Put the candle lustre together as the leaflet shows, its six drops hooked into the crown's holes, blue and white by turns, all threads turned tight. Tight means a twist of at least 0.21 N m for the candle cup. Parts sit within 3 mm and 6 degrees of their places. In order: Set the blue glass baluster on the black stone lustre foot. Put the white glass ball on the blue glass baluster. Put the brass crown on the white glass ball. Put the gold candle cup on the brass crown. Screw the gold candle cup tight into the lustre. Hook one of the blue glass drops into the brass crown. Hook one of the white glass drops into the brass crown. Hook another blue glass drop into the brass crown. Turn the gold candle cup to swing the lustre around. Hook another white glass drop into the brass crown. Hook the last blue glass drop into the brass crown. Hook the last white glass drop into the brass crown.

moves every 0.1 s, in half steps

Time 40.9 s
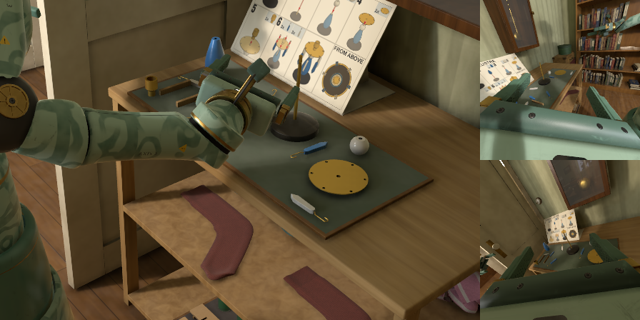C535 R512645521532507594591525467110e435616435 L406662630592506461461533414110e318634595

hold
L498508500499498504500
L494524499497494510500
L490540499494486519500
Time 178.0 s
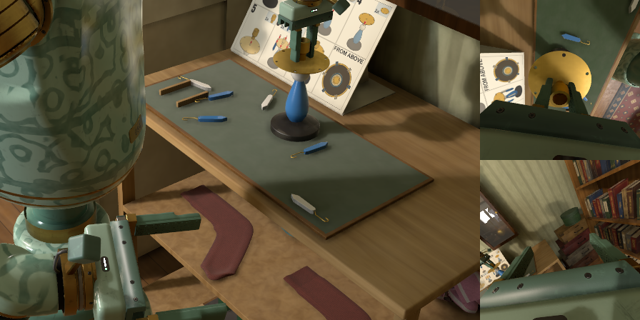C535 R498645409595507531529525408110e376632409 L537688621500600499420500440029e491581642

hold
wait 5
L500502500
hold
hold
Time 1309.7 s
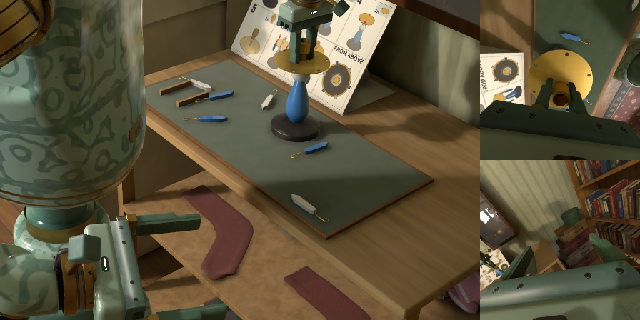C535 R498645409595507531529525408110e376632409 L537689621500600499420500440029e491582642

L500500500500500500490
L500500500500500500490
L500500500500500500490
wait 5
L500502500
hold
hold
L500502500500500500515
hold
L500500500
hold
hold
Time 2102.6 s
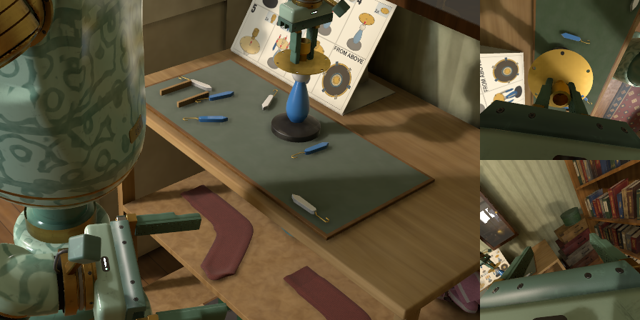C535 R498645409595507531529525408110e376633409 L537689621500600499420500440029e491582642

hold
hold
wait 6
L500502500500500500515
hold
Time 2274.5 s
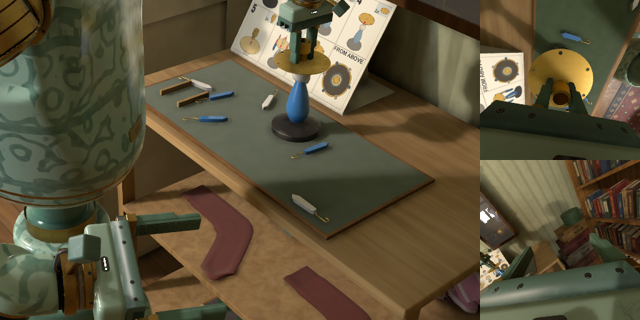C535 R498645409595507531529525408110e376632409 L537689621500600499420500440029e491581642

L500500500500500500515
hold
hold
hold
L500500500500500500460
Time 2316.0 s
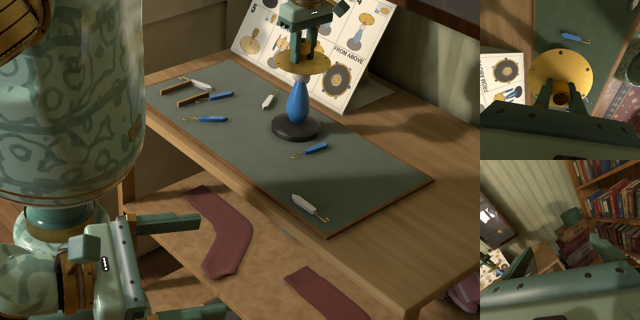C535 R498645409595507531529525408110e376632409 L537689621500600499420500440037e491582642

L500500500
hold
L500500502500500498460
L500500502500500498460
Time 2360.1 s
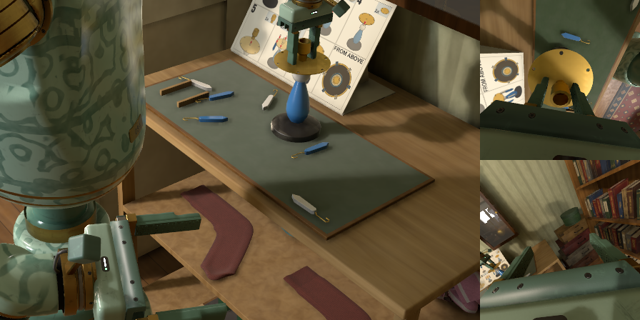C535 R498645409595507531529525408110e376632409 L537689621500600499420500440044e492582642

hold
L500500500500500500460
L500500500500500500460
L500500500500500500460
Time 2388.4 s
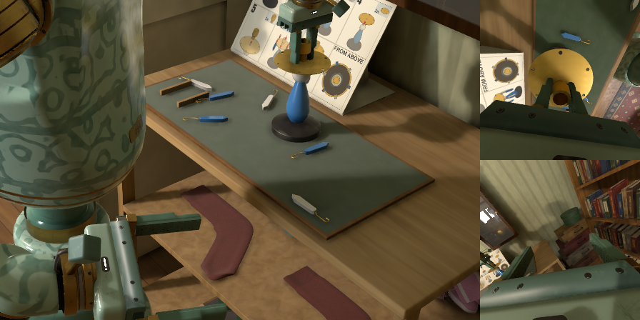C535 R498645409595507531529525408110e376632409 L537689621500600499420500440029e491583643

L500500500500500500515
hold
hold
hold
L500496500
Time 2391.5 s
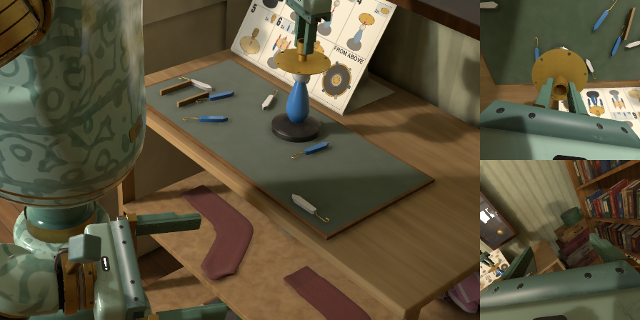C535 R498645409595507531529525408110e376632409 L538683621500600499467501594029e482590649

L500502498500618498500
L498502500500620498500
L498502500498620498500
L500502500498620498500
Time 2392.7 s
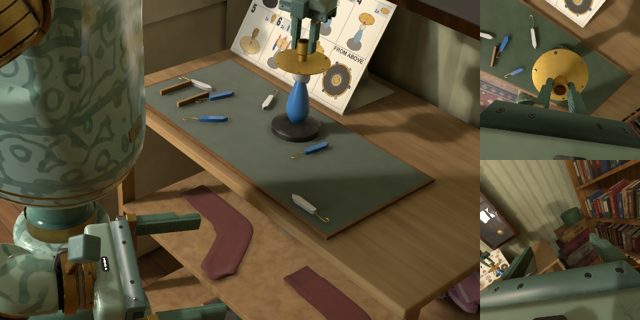C535 R498645409595507531529525408110e376633409 L537683621500600500578500437029e480595650

L500502498498618498500
L500502498498618498500
L500502498498620498500
L500502498498620498500
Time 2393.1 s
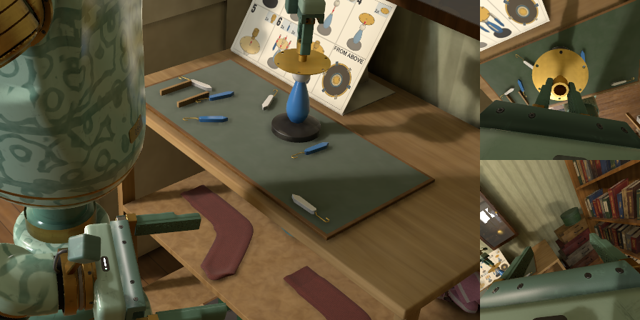C535 R498645409595507531529525408110e376633409 L537683621500600500503500400029e480595650

L500502498498616498500
L500502498498594498500
L500502498498568498500
L500502498498538498500
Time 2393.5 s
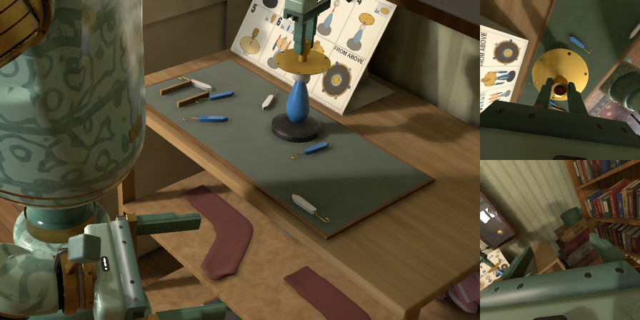C535 R498645409595507531529525408110e376633409 L537683621500600500439500421029e480596650

hold
hold
hold
L499502496498476498515e494506503
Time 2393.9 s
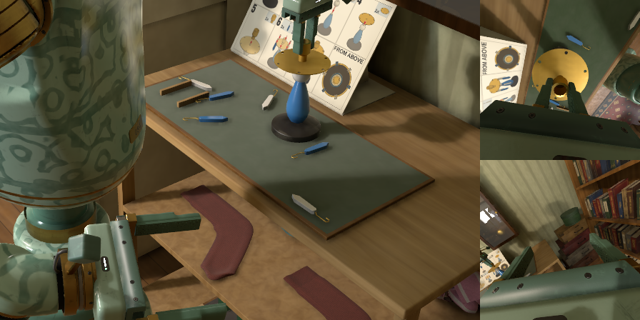C535 R498645409595507531529525408110e376633409 L537683621500600500434500425029e480596650

L500502498498450498500
L502500498498418500500
L502498500498394500500e498500502
L500498500498382500500
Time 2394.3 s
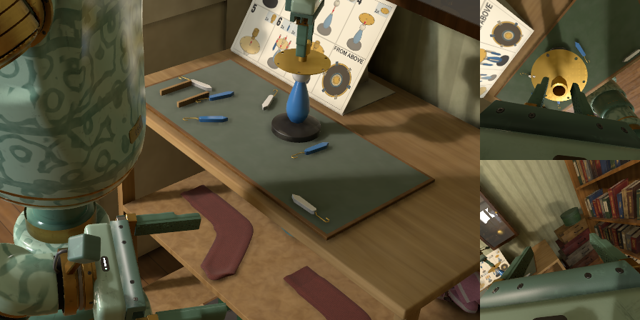C535 R498645409595507531529525408110e376633409 L538683621500600499482499402044e480596650

L498500500500380500500
L500498500500380502500e502496502
Re500494498 L500498500500380502500
L500500500500380502500e500496502
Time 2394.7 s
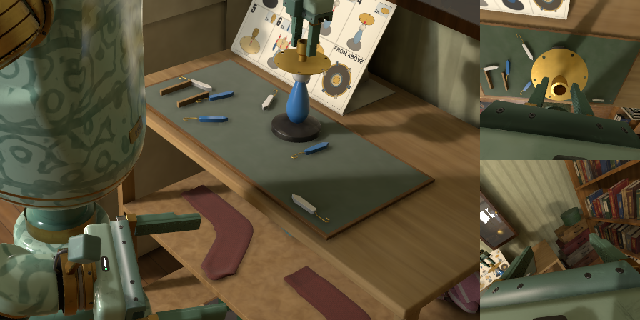C535 R498645409595507531529525408110e376632409 L537683621500600499563499423044e480596650

L500500500500378500500
L498500502500378500500
L500498500500380500500
L500498500500380502500e506494499
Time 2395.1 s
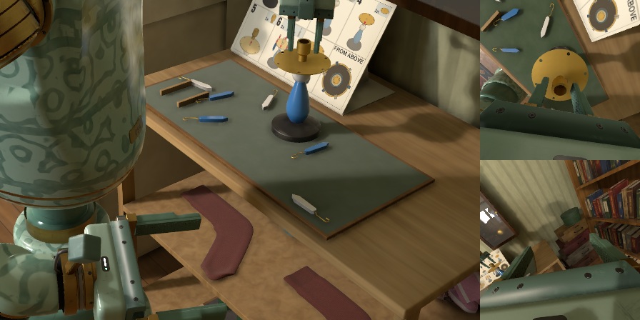C535 R498645409595507531529525408110e376632409 L538683621501600499600499499044e480595650

L500500500498380502500
L500500500498378502500
L500498500500380500500
L498498500500380502500e502494500
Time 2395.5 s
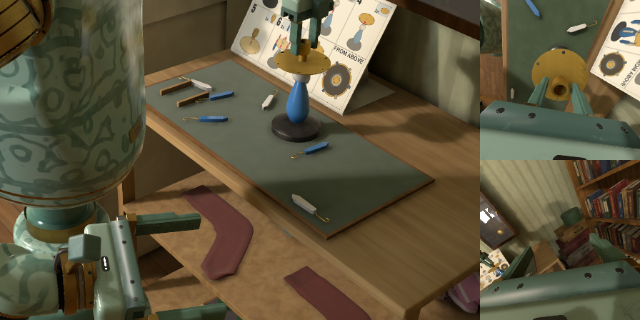C535 R498645409595507531529525408110e376632409 L538683621500600499565500576044e481593650

L498498500500380500500
L500500502500380500500
L500500500498378500500
L500498500498378502500e507486495
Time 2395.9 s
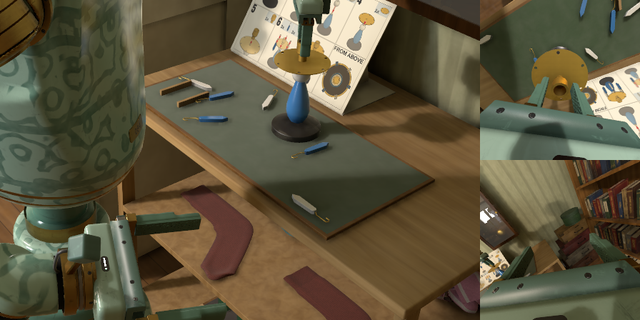C535 R498645409595507531529525408110e376632409 L538683621501600499483501599044e481591649

L500498500498380502500
L500500500500380500500
L500498500500380500500
L498498500500380500500e511476491
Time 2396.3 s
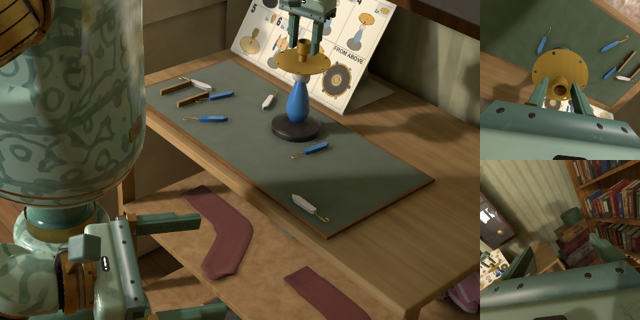C535 R498645409595507531529525408110e376632409 L538683621500600499413501550044e484586647

L500498502500380500500
L500500500498380500500
L500500500498384500500
L500498500500406502500
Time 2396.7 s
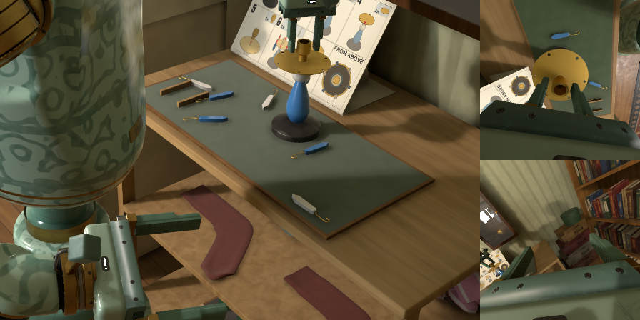C535 R498645409595507531529525408110e376632409 L538683621501600499406500467044e487580644

L500498500500434502460
L500498500500466500460
L498500500500488498460
L500500502500500500490
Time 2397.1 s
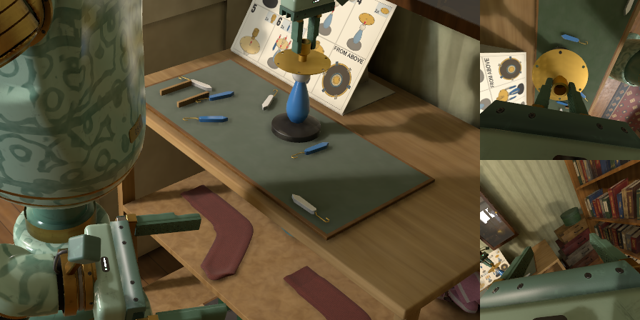C535 R498645409595507531529525408110e376632409 L537683621500600499421500439030e490577642

L500500502500502500490
L500500500500502500490
hold
hold
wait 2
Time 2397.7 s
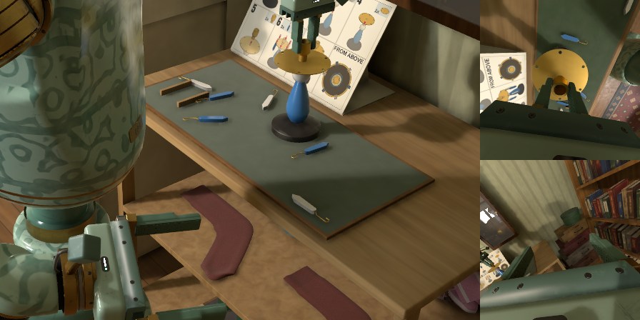C535 R498645409595507531529525408110e376632409 L538683621500600499420500440029e490577642

L500500502500528500500
L500500502500560500500
L500500500500590500500
L500500500500608498500
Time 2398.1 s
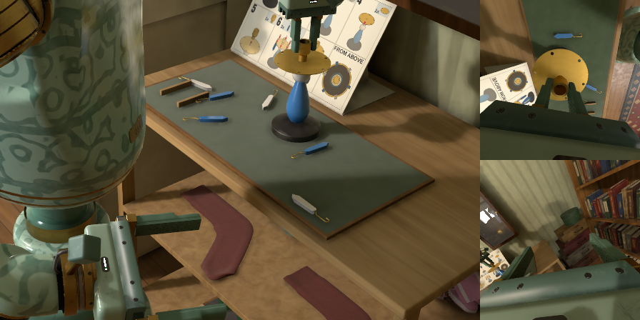C535 R498645409595507531529525408110e376632409 L538683621500600499403500474029e488580644

L500500500500616498500
L500500500500618498500
L500500500500618498500
L500500500500620498500
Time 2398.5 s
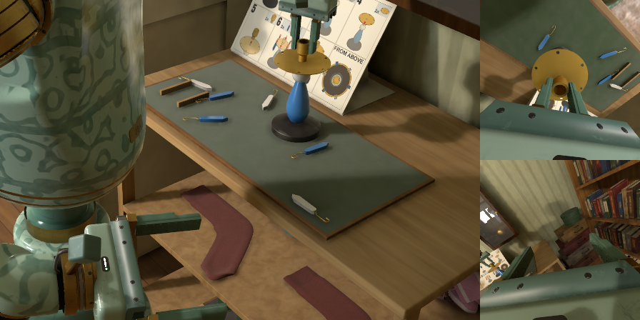C535 R498645409595507531529525408110e376632409 L538683621500600499417500555029e484586647

L500500500500620498500
L500500500500618498500
L500500500500618498500
L500500500500618498500e485524510
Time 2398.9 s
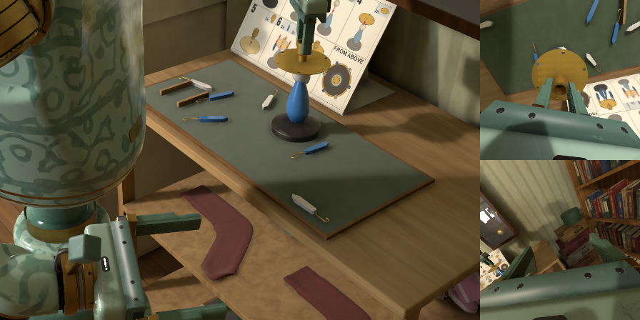C535 R498645409595507531529525408110e376632409 L538683621500600499487501599029e482590649

L500500500500620498500
L500500500500620498500
L500500498500620498500
L500500498500620498500
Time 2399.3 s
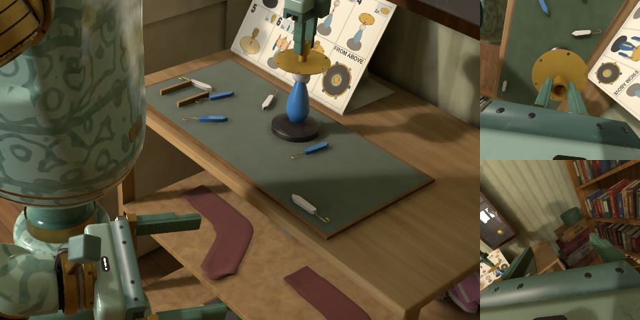C535 R498645409595507531529525408110e376632409 L538683621500600499568500574029e481593650

L500500498500618498500
L500500498500618498500
L500500498500618498500
L500500498500618498500
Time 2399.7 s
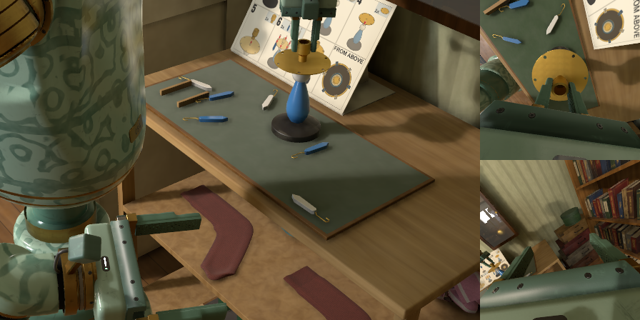C535 R498645409595507531529525408110e376632409 L537683621500600499600500497029e480594650

L500500498500620498500e493512505
L500500498500620498500
L500500498500618498500
L500500498498618498500
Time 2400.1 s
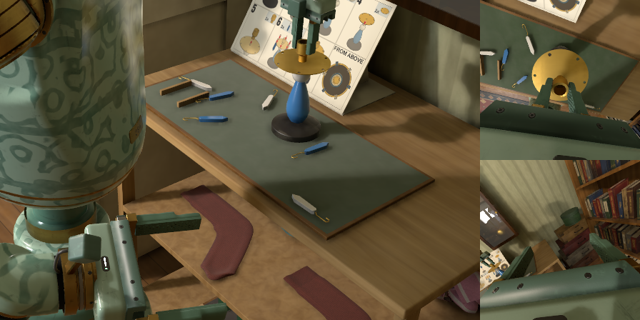C535 R498645409595507531529525408110e376632409 L537683621500600500563500422029e480595650

L500500498498620498500
L500500498498620498500
L500502498498618498500
L500502498498614498500
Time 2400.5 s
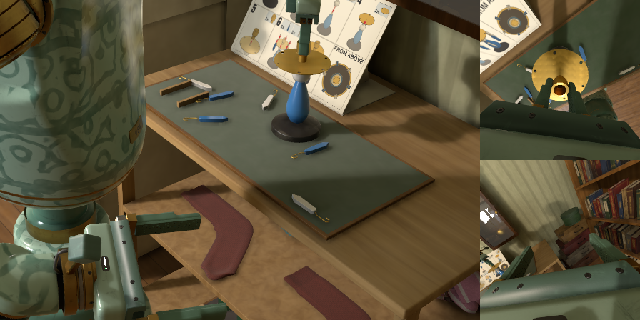C535 R498645409595507531529525408110e376632409 L537683621500600500482500402029e480596650

L500500498498596498500
L500500498498570498500
L500500498498538498500
hold
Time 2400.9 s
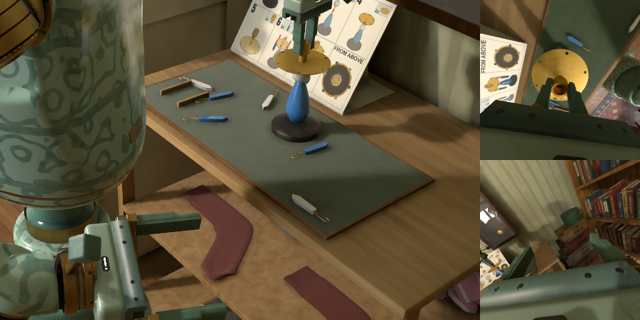C535 R498645409595507531529525408110e376632409 L538683621500600500435500424029e480596650

hold
hold
L500500498498476500515
L500500498498450500500
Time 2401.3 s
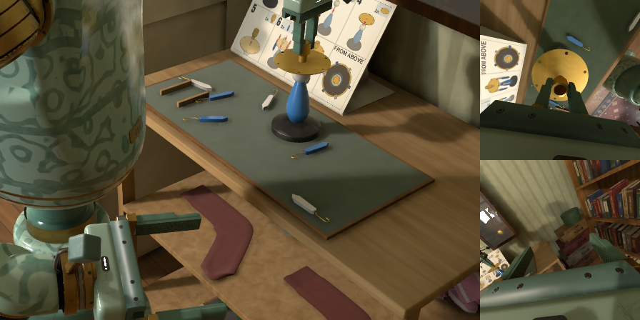C535 R498645409595507531529525408110e376632409 L537683621500600499438499421038e480596650

L500500498500418500500e498502502
L500500500500392500500
L500500502500380500500
L500498502498378500500e500498502
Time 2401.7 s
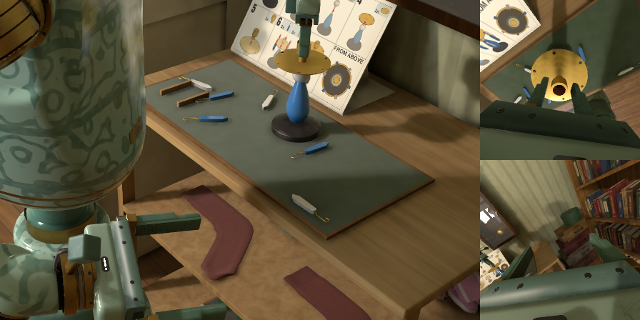C535 R498645409595507531529525408110e376632409 L538683621501600499504499400044e480596650

L498498500498378502500e498500502
L498500500500378502500
L500500500500378502500
L500498500500378500500e502498502
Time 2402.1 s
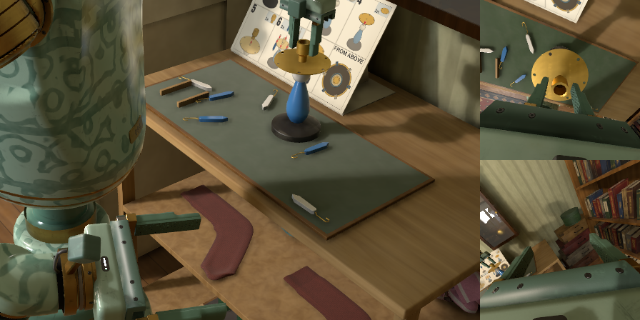C535 R498645409595507531529525408110e376632409 L537683621500600499580499440044e480595650

L500498500500378500500
L498500500500378502500e502498500
L500500500498378502500
L500498500500378502500
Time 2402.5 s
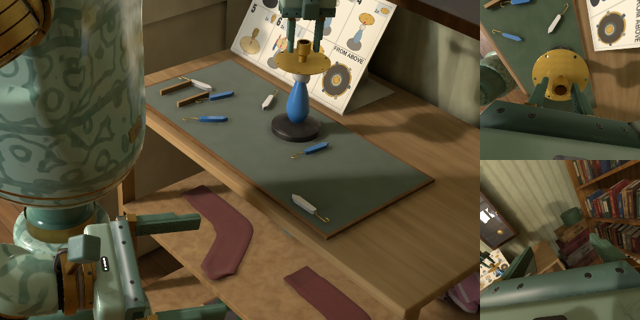C535 R498645409595507531529525408110e376632409 L537683621500600499597500524044e480595650

L500498500500378500500
L498498500500378500500e502494500
L500498500498378502500
L500500502498378502500e504492497
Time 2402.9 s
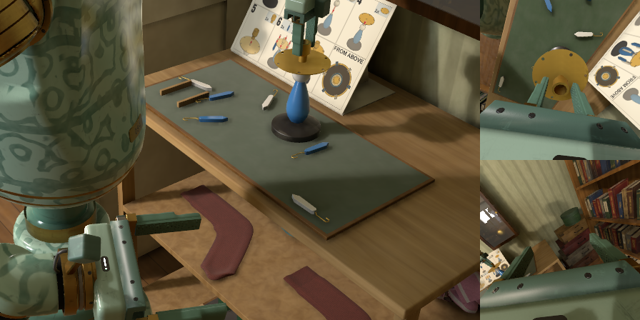C535 R498645409595507531529525408110e376632409 L537683621500600499543501590044e481593650

L500500502500378500500
L498500500500382500500
L500498500500404500500
L500498500500434502460
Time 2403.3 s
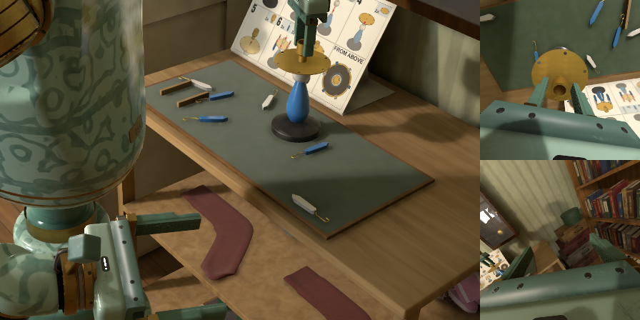C535 R498645409595507531529525408110e376632409 L537683621501600499464501593044e482590649

L500498500498466500460
L498500500498488500460
L498500500500498500490
L498500500500500500490
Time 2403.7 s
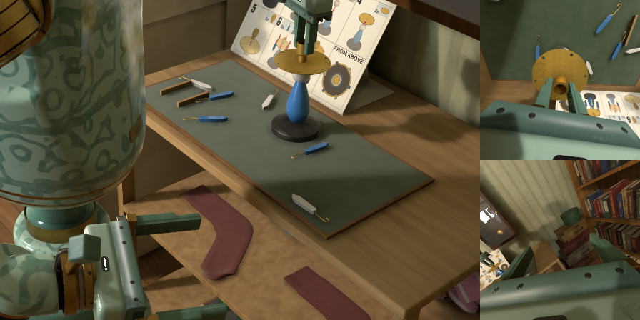C535 R498645409595507531529525408110e376632409 L538683621500600499450501586029e483589648

L500500500500502500490
Le498510502
hold
hold
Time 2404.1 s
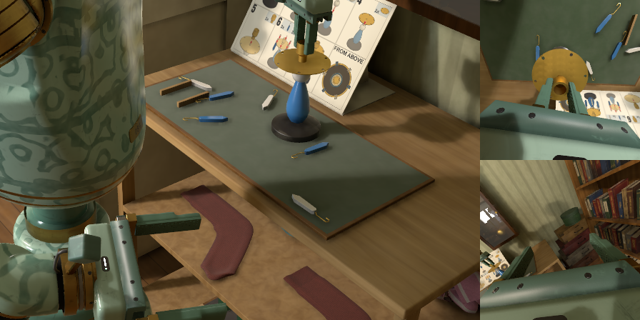C535 R498645409595507531529525408110e376632409 L538683621500600499450501587029e482590649

hold
hold
L498500500500526500500
L498502500500556500500
L498502500500586500500
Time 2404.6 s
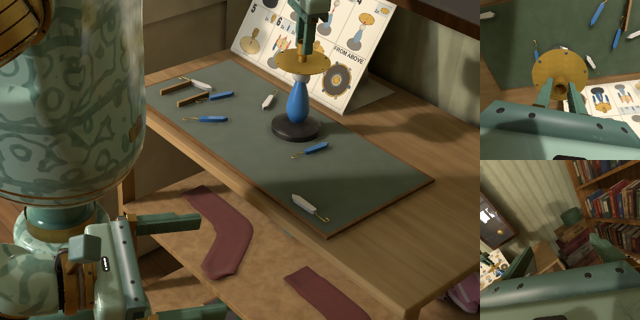C535 R498645409595507531529525408110e376632409 L538683621500600499475501597029e482591649

L498502500500604500500
L498504500500612500500
L500504500500612498500
L498504500500614498500
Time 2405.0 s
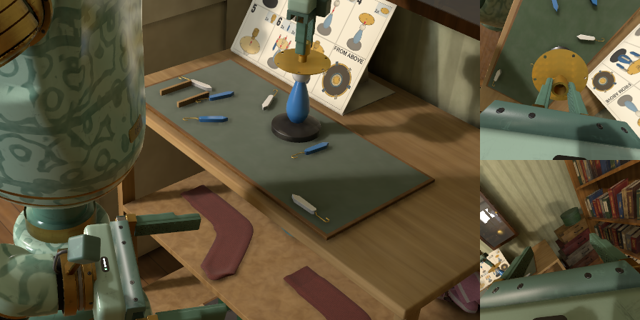C535 R498645409595507531529525408110e376632409 L538683621500600499552501586029e481593650

L498506500500614498500
L500506500500614500500
L500506500502612500500e502510502
L500506500502604498500
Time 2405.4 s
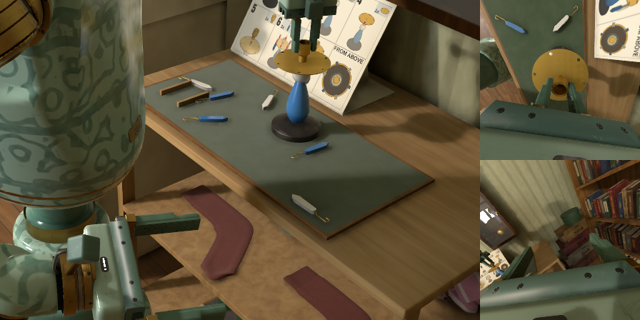C535 R498645409595507531529525408110e376632409 L538683621500600499598500522029e480594650

L498508500500594498500
L500508500500588498500
L500508500500584500500
L500506500500584498500
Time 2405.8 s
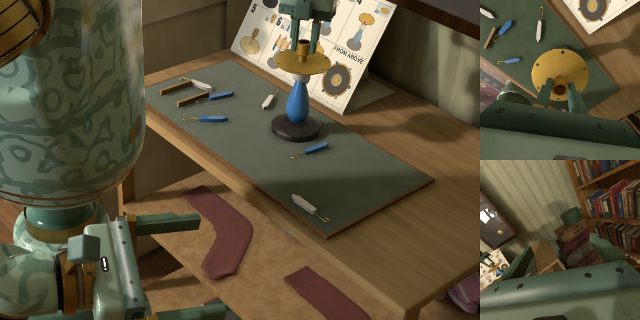C535 R498645409595507531529525408110e376632409 L537683621500600499592500461029e480595650

L500504500500584498500
L500502500500584498500
L500502502500582498500
L500502502500568498500
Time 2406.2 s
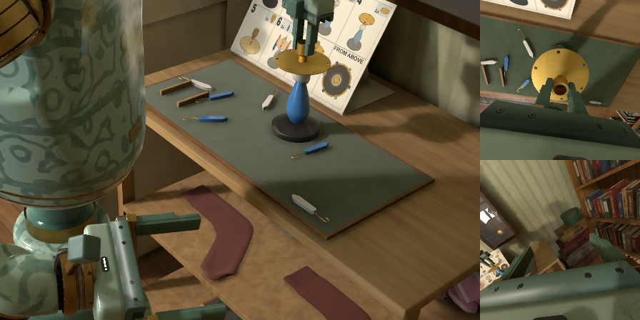C535 R498645409595507531529525408110e376632409 L537683621499600499556499417029e480595650

L502502500500550498500
L502502500500528498500
hold
hold
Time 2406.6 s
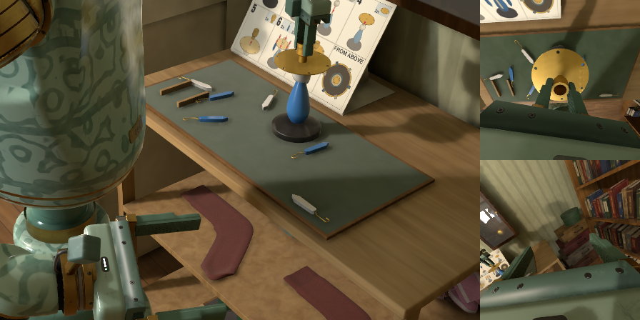C535 R498645409595507531529525408110e376632409 L537683621499600499542499409029e480595650

L500502500500502498515
hold
hold
L502500500
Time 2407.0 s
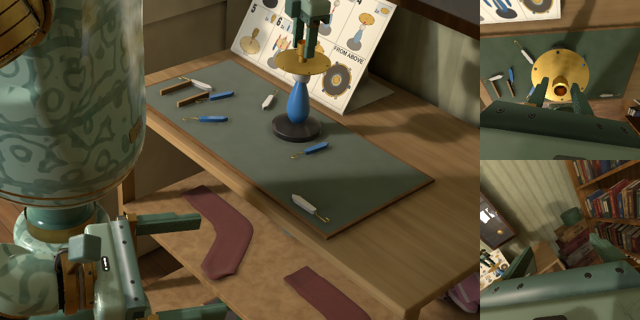C535 R498645409595507531529525408110e376632409 L537684621500600499541499409044e480596650

L502496500
L500478500
L498458500
L498442500
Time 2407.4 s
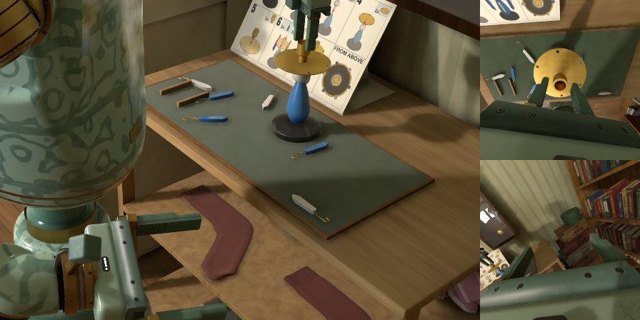C535 R498645409595507531529525408110e376632409 L537678621500600499541499409044e477597651

L498438500
L499450496499494496500
L499468492497486492500e477528507
L498486482490474487500e471536506
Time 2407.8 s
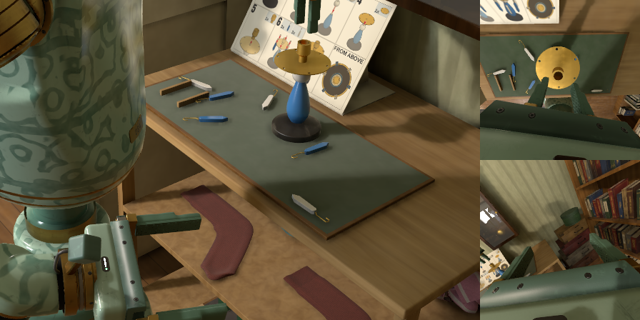C535 R498645409595507531529525408110e376632409 L538669620505600497547495412044e472603653

L497498474486464482500
L496508466479452475500
L497514458472442469500
L496518454466438468500
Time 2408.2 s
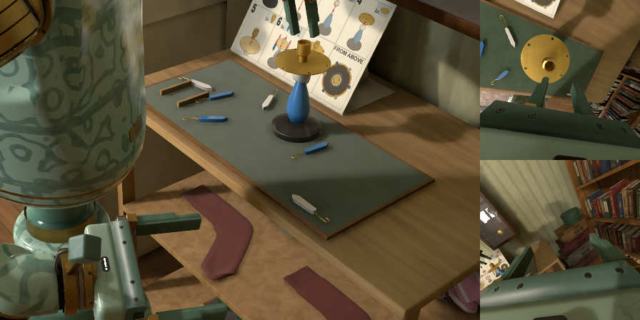C535 R498645409595507531529525408110e376632409 L537671612527595486572471437044e460617653

L496520452460438471483
L496520452454438474500
L496522454453440478500
L495522458452440484500
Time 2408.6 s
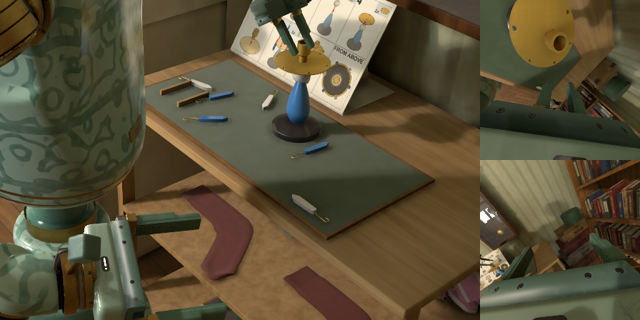C535 R498645409595507531529525408110e376632409 L536675602552582475582444487027e444637646

L495524460448438489500e434590426
L495526464449436497500e445586418
L498526468452436504500e461578418
L499528474455436510500e475566419
